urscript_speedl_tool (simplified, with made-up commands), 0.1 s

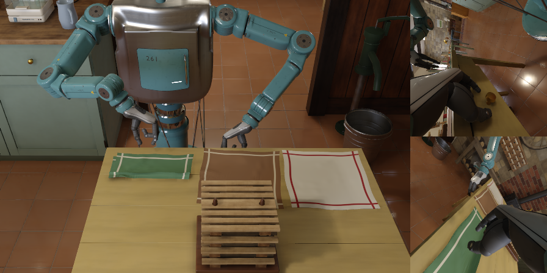R -197 905 1106, -1 97 -25, 100 1 -1, 16, tips 15 25 124, 15 69 125, 6 43 74. L 107 1039 1175, 0 82 -57, 100 0 0, 29, tips 15 -16 124, 15 -77 126, 7 -44 74. Base. Camera 1779, 0 62 78, 100 0 0

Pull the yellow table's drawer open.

right: speedl(in_tool([0.000, 0.000, 0.000, 0.00, 0.00, 0.00]), a=5)
right: rq_move(211)
right: set_thumb([0.000, 0.000, 0.000])
right: set_index([0.000, 0.000, 0.000])
right: set_middle([0.000, 0.000, 0.000])
left: speedl(in_tool([0.003, -0.001, 0.026, 0.00, 0.00, 0.00]), a=5)
left: rq_move(180)
left: set_thumb([0.000, 0.000, 0.000])
left: set_index([0.000, 0.000, 0.000])
left: set_middle([0.000, 0.000, 0.000])
set_base([0.000, 0.000, 0.00])
